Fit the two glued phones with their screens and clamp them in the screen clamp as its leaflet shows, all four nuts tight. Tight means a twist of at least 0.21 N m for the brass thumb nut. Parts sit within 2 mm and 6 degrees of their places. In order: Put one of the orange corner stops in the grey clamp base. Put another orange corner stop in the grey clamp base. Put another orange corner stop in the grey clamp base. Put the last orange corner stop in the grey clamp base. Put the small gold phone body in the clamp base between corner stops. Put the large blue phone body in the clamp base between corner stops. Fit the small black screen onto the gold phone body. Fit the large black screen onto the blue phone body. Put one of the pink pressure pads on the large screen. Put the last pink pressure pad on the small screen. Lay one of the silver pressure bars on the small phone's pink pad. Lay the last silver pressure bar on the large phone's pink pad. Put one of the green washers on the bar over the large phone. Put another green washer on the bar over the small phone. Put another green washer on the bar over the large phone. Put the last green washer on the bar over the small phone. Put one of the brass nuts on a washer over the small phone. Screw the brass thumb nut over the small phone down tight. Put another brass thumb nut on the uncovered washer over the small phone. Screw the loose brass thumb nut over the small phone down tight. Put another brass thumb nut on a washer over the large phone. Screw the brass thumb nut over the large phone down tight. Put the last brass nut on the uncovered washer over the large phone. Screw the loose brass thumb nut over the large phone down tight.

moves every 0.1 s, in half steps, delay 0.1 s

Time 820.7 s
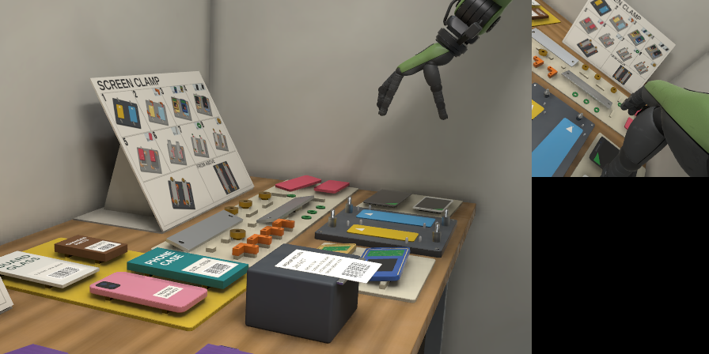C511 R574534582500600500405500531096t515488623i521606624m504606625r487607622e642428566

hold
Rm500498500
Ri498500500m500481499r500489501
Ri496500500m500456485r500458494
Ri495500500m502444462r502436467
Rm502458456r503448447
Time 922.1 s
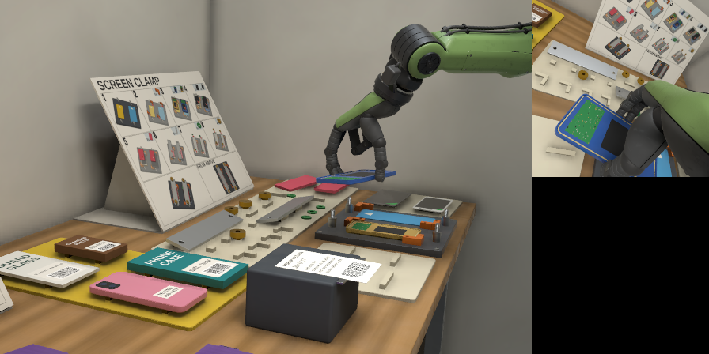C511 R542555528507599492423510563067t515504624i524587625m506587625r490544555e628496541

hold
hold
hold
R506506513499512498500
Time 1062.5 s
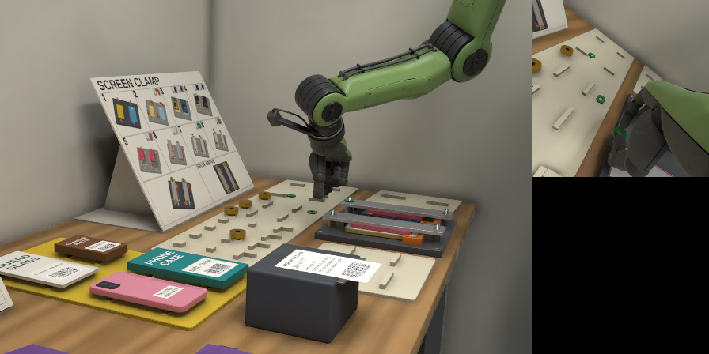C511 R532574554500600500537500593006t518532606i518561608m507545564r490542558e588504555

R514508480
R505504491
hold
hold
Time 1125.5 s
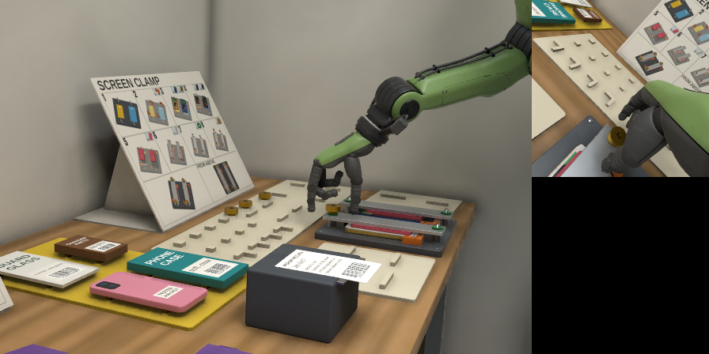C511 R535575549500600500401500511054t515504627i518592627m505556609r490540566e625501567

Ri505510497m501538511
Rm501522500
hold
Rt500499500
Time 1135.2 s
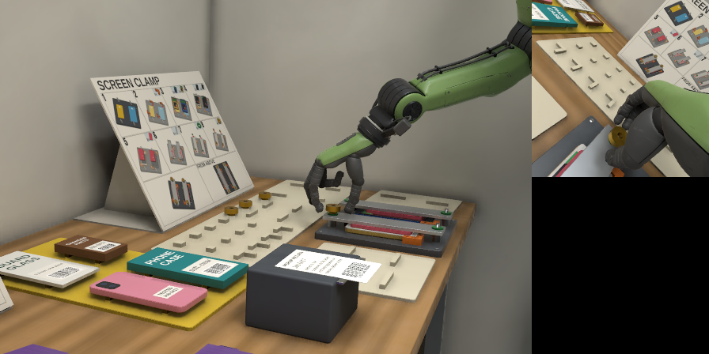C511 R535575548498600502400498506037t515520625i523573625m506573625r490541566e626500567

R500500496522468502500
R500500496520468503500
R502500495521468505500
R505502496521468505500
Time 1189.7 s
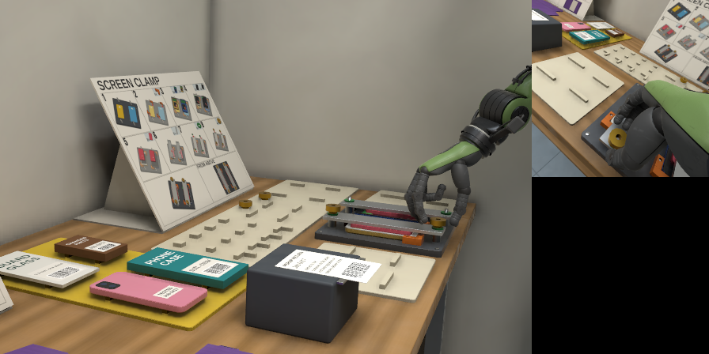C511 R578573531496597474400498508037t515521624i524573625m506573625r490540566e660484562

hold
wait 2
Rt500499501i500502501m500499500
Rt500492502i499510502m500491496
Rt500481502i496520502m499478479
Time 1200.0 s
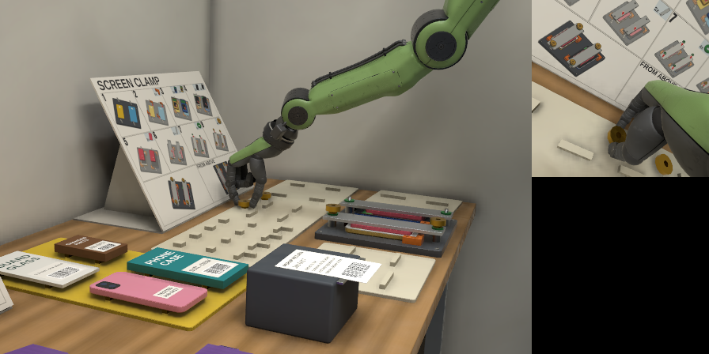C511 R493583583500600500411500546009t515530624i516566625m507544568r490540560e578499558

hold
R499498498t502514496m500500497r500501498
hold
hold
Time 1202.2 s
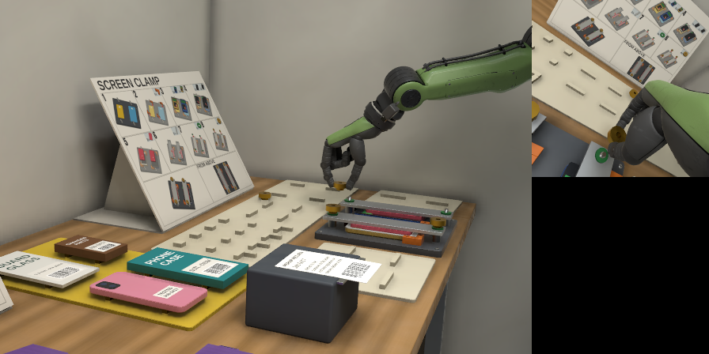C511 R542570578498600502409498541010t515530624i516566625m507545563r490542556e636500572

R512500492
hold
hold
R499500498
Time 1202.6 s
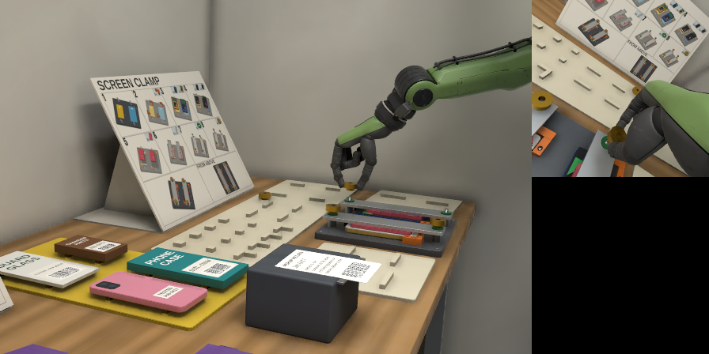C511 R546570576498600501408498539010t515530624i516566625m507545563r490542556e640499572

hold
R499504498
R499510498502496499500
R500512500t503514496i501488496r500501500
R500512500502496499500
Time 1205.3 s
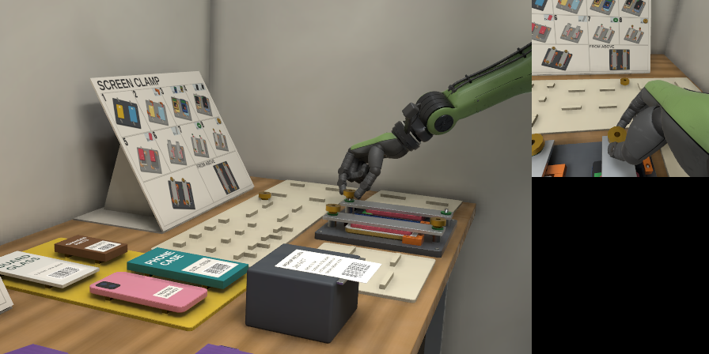C511 R546574576464586465428498569011t515529624i515566625m507545563r490543556e645495575

R500500500500500500500i500502500
hold
Rt500499500
Ri500498500
Ri500498500
Rt500497500i500499500m500499503r500499503
Ri500501500m500499504r500498504
hold
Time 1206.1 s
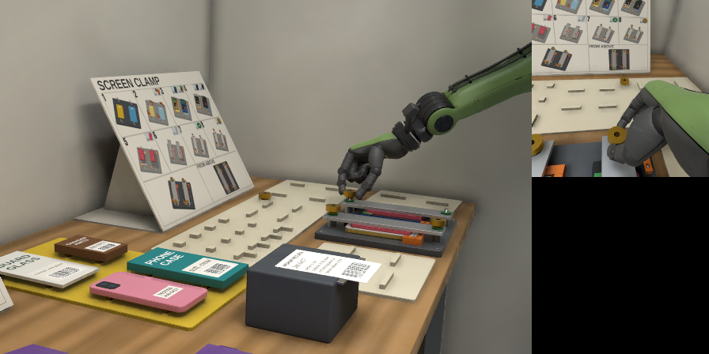C511 R546574576464586465428498569014t515527624i515568625m507544564r490543556e645495575

hold
R496500498512496492500m500500502r500499503
R492500496522490483500i500501500m500501504r500499504
R491496494527488476500t500499500r500499505
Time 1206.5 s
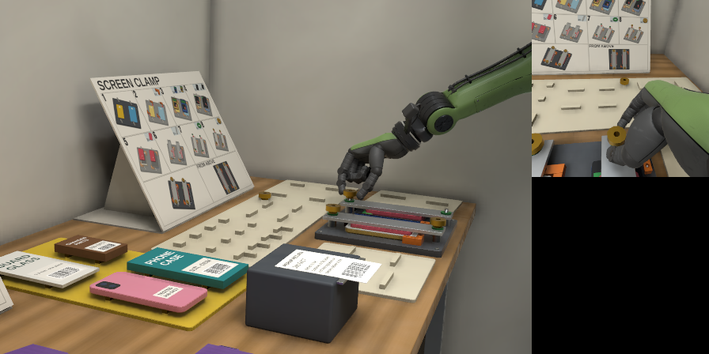C511 R546574576466588466427498569016t515524624i515569625m507544567r490541560e644496575

R494496495527486476500m500501503
R497496495524484481500m500500502r500500502
R498498497519484485500m500500502r500500501
R498498497518484488500r500500501
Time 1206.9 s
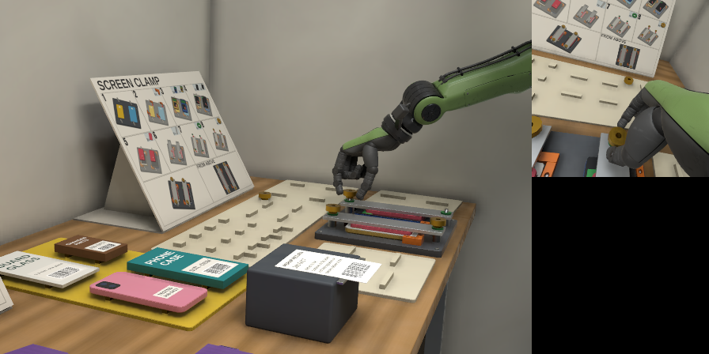C511 R545574576483597481420498561018t515524624i515570625m507544571r490540565e641498573

R498500497518482488500m500500502
R497498495515482490500
R498498497514482493500
R498500497514482493500
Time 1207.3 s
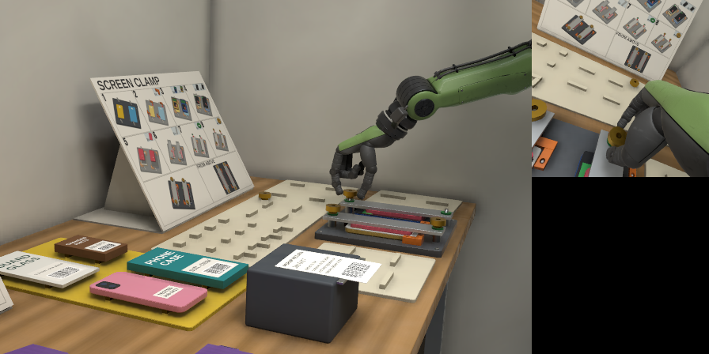C511 R545573576493599491414498550018t515524624i515570625m507544573r490540566e639499571

R501500497512484492500
R512500497508488494500
R522500497505494494500
R526500502
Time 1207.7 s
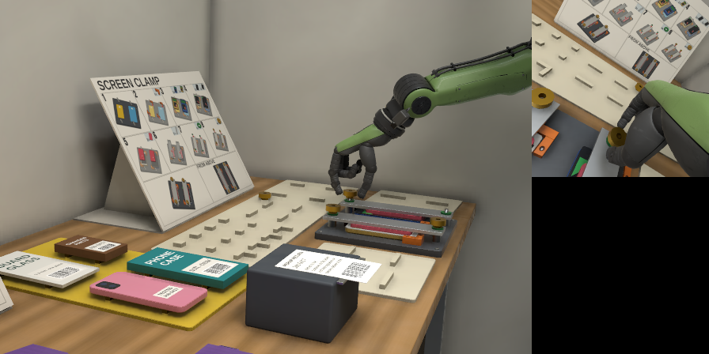C511 R546573576498600499408499540018t515524624i515570625m507544574r490540566e639500571

R523500506i500497500
R525502512i500494500
R521502517500504500500i501492499
R481502530500514500500i501490499
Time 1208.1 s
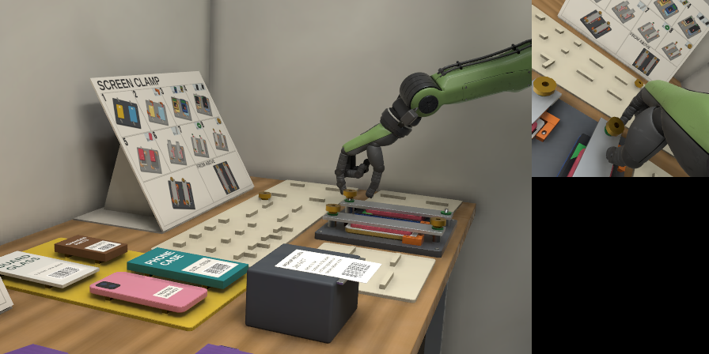C511 R550573577500600500408500539021t515524624i514576626m507544574r490540566e642498573

R442500535500520500500i501492499
R440498514i500499500
R472500488500500500500i500502500
R496498476500492500500
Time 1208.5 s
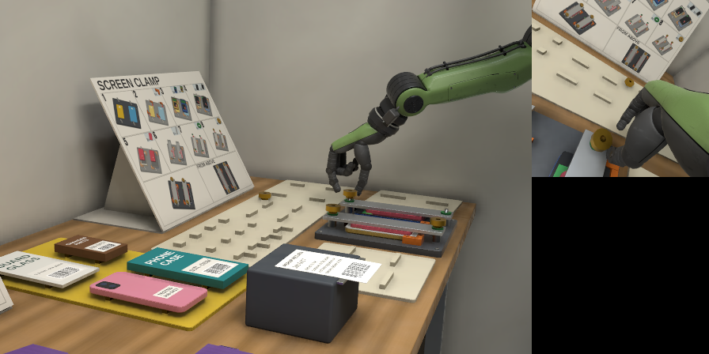C511 R543574582500600500412500548018t514522624i515567625m507544574r490540566e635500573

R500498476501492502500t505503500
R494498477501494502500t507503500i500501500
R488498479498496501500t508504500
R482498481498496501500t509505500
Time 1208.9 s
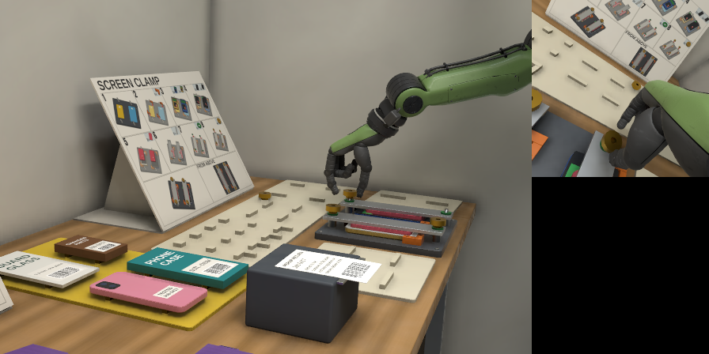C511 R543574578501600500410500543020t510521624i516569625m507544574r490540566e635501570

R477498484
R474498486t507510499
R482498484500496500500t503511498
R525498473500488500500t501510498
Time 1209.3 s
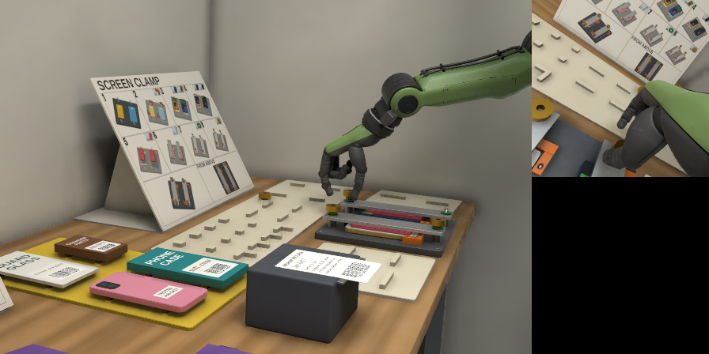C511 R540574574500600500409500542022t519520625i516569625m507544574r490540566e633503568

R571500466500482500500t497500500
R568500475500486500500t496496501
R531498489t496495501
hold
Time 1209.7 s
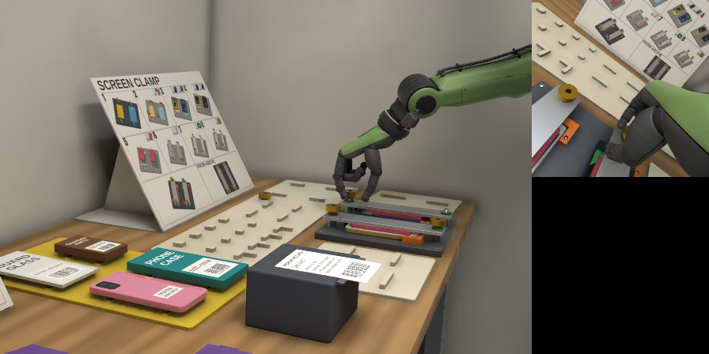C511 R549574569501600500406500533015t518526624i516570625m507544574r490540566e641501567

hold
hold
hold
R503500498
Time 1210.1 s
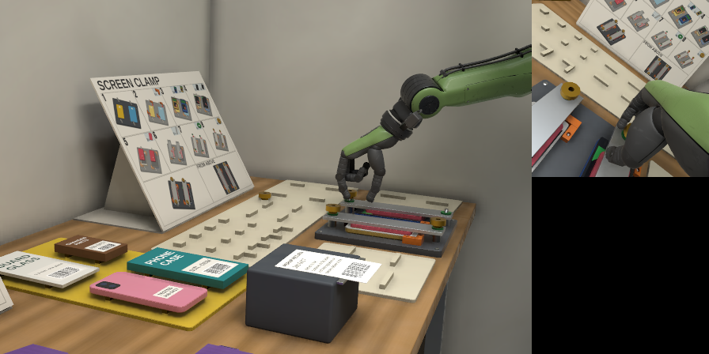C511 R548574569501600500406500533018t516524624i516570625m507544574r490540566e642501567

R503500498
hold
hold
R496500512500504500500
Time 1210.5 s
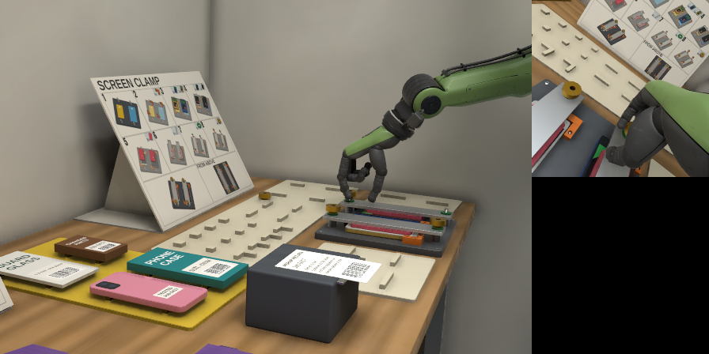C511 R549574569500600500406500533018t516524624i516570625m507544574r490540566e642501567

R496500522500506500500
R494500526500508500500
R495500525500508500500i498502501
R502502528
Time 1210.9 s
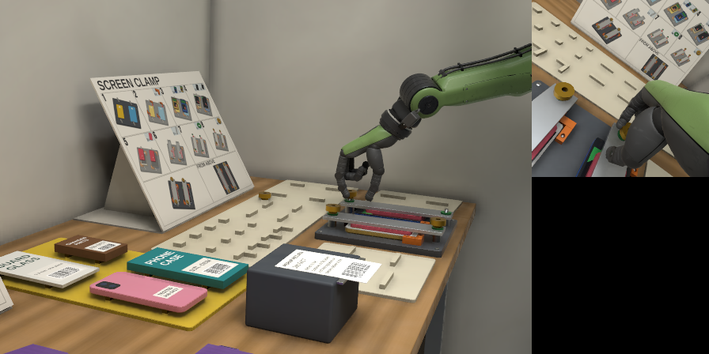C511 R548573571500600500407500536017t516524624i517569625m507544574r490540566e641500568

R511502527500504500500
R517502522i498497499
R523502516501504497500i499494499
R525502515i499492498
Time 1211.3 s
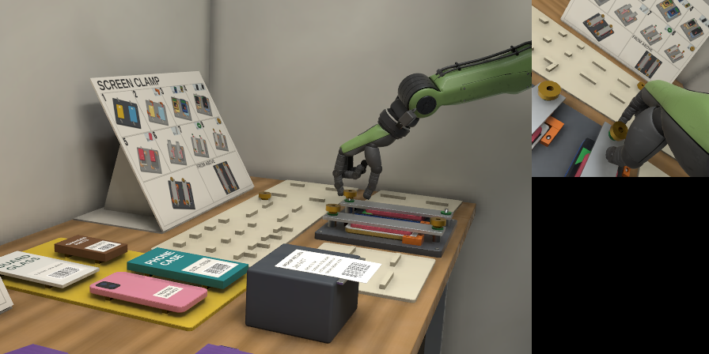C511 R548573575499600500408499538022t516524624i515576626m507544574r490540566e641499571

R520502518501504497500i500489498
R481502530500512500500i501489498
R442500535500520500500i501491499
R440498515500512500500i500499500
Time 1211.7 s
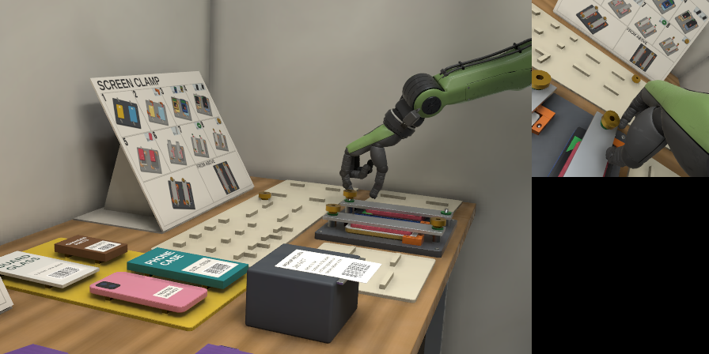C511 R550574579500600500409500542018t515523624i515568625m507544574r490540566e641498574

R472500488500500500500i500503501
R496498476500492500500i500504501
R500496476501492502500t505503500
R495498479501494502500t506503500
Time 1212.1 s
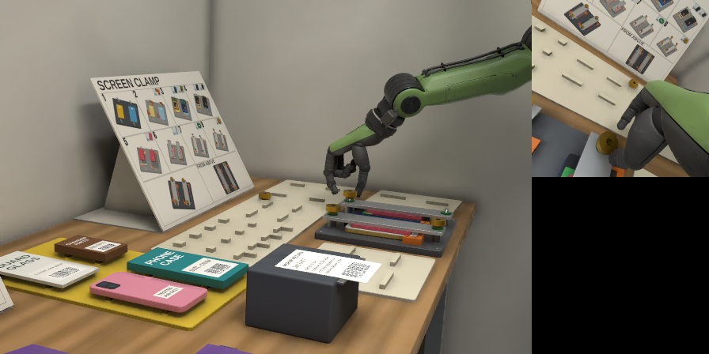C511 R543574580501600500411501546020t510521624i515569625m507544574r490540566e635501571

R488500479498496501500t507504500
R483498482498496501500t508505500
R480498485
R475498485501496502500t507509499
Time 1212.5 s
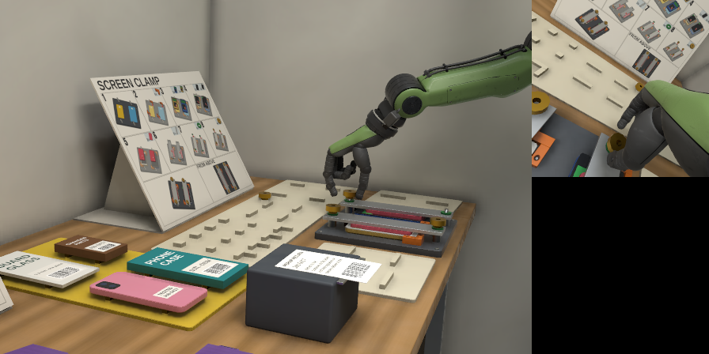C511 R542574576501600500409501542024t513518625i515570625m507544574r490540566e635502569

R480498482500496500500t504511499
R525498473500488500500t501510498
R571500469500484500500t497501500
R566500487500490500500t496497500
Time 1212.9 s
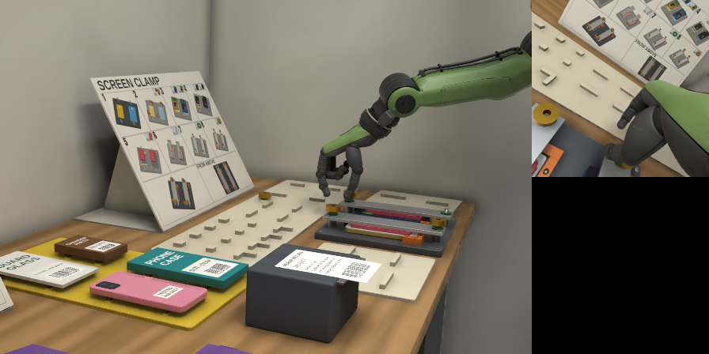C511 R540574572500600500408500538014t520528624i515570625m507544574r490540566e634503566

R526498509498500501500t496495501
R497502521500506500500
R491504526499508498500
R489502530501510497500
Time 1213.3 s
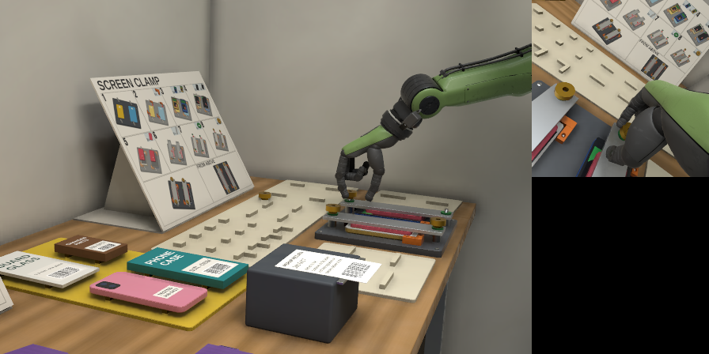C511 R548573571499600500406499535018t515524625i517571626m507544574r490540566e641500568

R487502528502510499500i498498499
R491500518500506500500i498497499
hold
Ri500499500
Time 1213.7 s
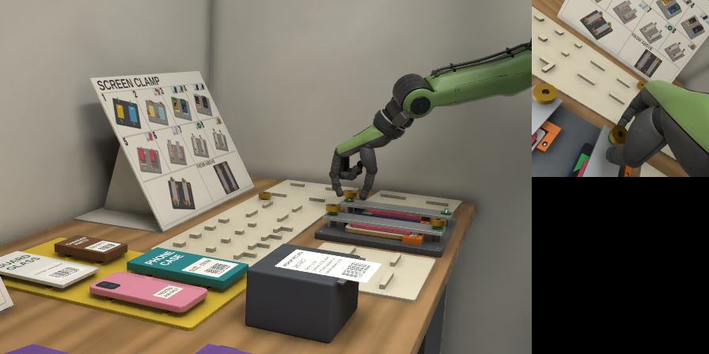C511 R546574575500600500408500540019t515523625i515570625m507544574r490540566e638501570

R497500499
R500500500
R511500498500498500500
R522498497500496500500
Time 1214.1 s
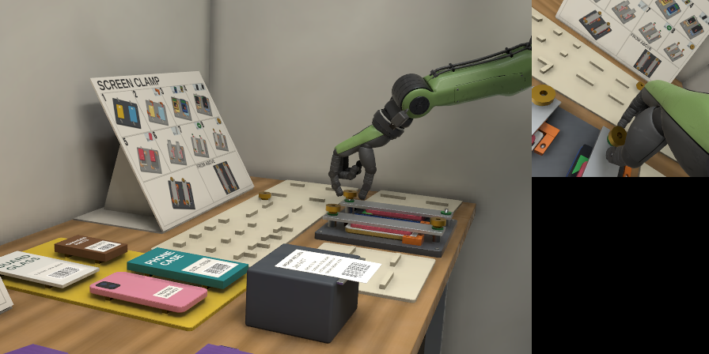C511 R546574576500600500409500541018t515523625i515570625m507544574r490540566e638501570

R524498500
R523500506i501497500
R526502514i501493500
R523502520499504498500i501491499
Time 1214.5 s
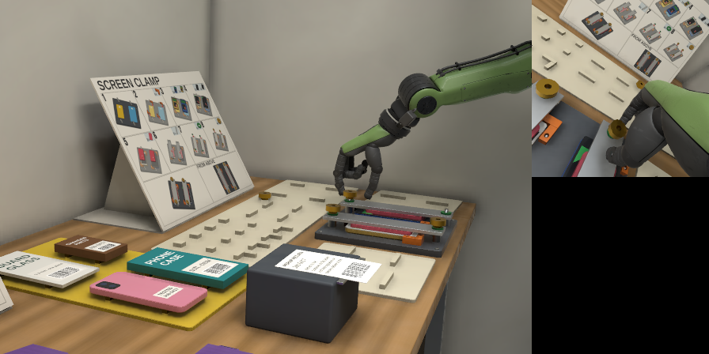C511 R549573576500600500408500539022t515523625i514577626m507544574r490540566e641499572

R484502530499514498500i501489499
R442500535500520500500i501490498
R440498514500512500500i500499500
R472500488500500500500i500502500
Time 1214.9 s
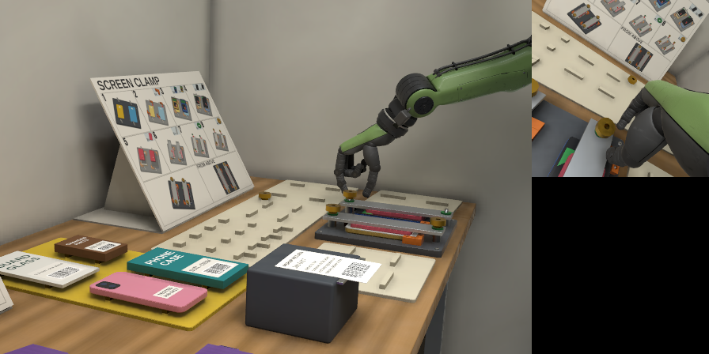C511 R546574581500600500411500546017t515523625i515567625m507544574r490540566e637499573

R496498476500492500500i499504501
R500498476501492502500t505503500i500502500
R495498479500494500500t507503500
R488498479500496500500t508504500
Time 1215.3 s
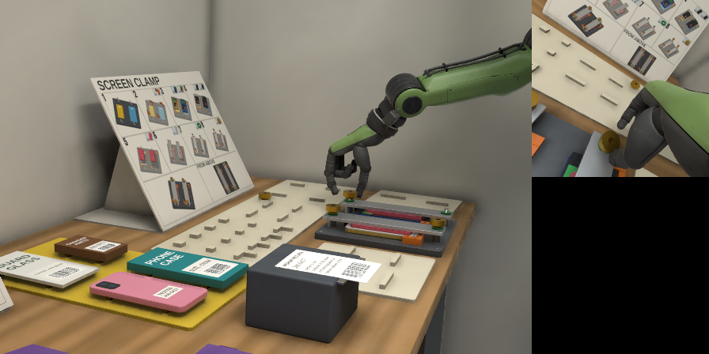C511 R544574579500600500410500544020t510521625i515569626m507544574r490540566e635501571

R482498481500496500500t508504499
R480498485t508507499
R475498485499496503500t506509498
R480498482499496503500t503510498
